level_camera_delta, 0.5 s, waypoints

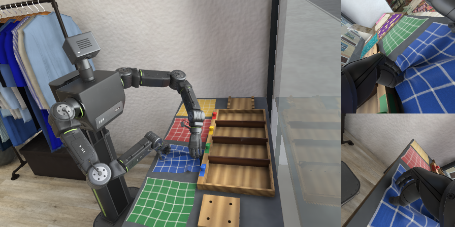R -173 831 1016, 0 100 0, 27 0 96, 36, tips 12 15 105, 17 64 106, 3 64 106, -10 51 102, -23 49 92. L -2 812 963, 0 100 0, 26 0 96, 1, tips 13 -35 103, 17 -48 105, 3 -49 104, -11 -45 103, -24 -46 92. Base. Camera 844, -7 49 87, 99 15 0

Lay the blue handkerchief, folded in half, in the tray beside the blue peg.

R500503499500500499484t501513498i500492499m500496499r500504500l500504500 L500500500500501499499t500496499i500503499m500502499r500500500l500500500 B500500500
